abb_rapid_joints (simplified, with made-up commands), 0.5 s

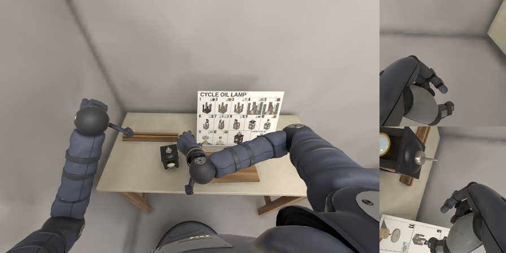R joints 54 35 -96 130 -11 -94 28, 452 -107 186, 59 -53 -61, 67 74 1, 29, tips 15 16 124, 15 77 125, 7 43 74, -10 41 65, -22 40 57. L joints 27 16 -23 120 -18 -98 -12, 557 256 297, 24 66 -71, -97 24 -10, 6, tips 15 -32 124, 15 -63 125, 6 -43 74, -10 -41 66, -22 -39 59. Torso joints 842. Camera 124 -18 708, 61 -14 -78, -22 -97 0
T_ROB_R: MoveAbsJ [53.8,34.6,-96.5,129.6,-11.3,-94.3,28.5], v10, fine, tool0;
T_ROB_R: g_MoveTo 29.3;
T_ROB_R: Set_thumb [14.8,15.8,124.2];
T_ROB_R: Set_index [15.3,77.1,125.4];
T_ROB_R: Set_middle [6.5,43.2,73.8];
T_ROB_R: Set_ring [-10.3,41.1,64.6];
T_ROB_R: Set_little [-21.6,40.4,57.3];
T_ROB_L: MoveAbsJ [27.2,16.1,-23.4,120.5,-18.4,-97.8,-12.2], v10, fine, tool0;
T_ROB_L: g_MoveTo 6.2;
T_ROB_L: Set_thumb [15.2,-31.7,124.2];
T_ROB_L: Set_index [15.5,-62.6,125.4];
T_ROB_L: Set_middle [6.4,-43.3,73.9];
T_ROB_L: Set_ring [-9.9,-40.6,65.5];
T_ROB_L: Set_little [-21.7,-39.5,59.2];
Set_torso [842.3];

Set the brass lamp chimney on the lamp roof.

T_ROB_R: MoveAbsJ [45.3,35.3,-102.0,116.3,-21.7,-88.2,39.0], v300, fine, tool0;
T_ROB_R: g_MoveTo 29.8;
T_ROB_R: Set_thumb [14.9,15.8,124.2];
T_ROB_R: Set_index [15.4,77.1,125.4];
T_ROB_R: Set_middle [5.8,44.1,73.2];
T_ROB_R: Set_ring [-10.3,40.1,65.6];
T_ROB_R: Set_little [-21.9,39.3,58.9];
T_ROB_L: MoveAbsJ [27.4,16.0,-23.4,120.5,-18.4,-98.0,-12.3], v10, fine, tool0;
T_ROB_L: g_MoveTo 6.5;
T_ROB_L: Set_thumb [15.2,-31.6,124.3];
T_ROB_L: Set_index [15.2,-61.7,125.3];
T_ROB_L: Set_middle [6.3,-43.3,74.0];
T_ROB_L: Set_ring [-10.0,-40.6,65.3];
T_ROB_L: Set_little [-21.5,-39.5,59.3];
Set_torso [841.4];
